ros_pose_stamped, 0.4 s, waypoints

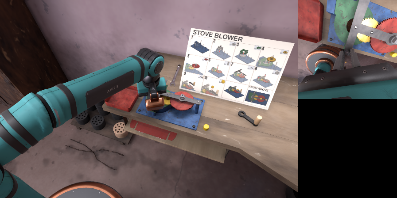R 631 -22 905, 0 0 -100, 72 -69 0, 20. Camera 235 -382 1583, 45 44 -77, 63 -78 -7
pose: {position: {x: 0.6306, y: -0.0220, z: 0.9049}, orientation: {x: 0.919, y: 0.394, z: 0.001, w: 0.000}}
gripper: {position: 0.0198}

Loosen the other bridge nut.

pose: {position: {x: 0.6309, y: -0.0222, z: 0.9052}, orientation: {x: 0.924, y: 0.382, z: 0.000, w: -0.001}}
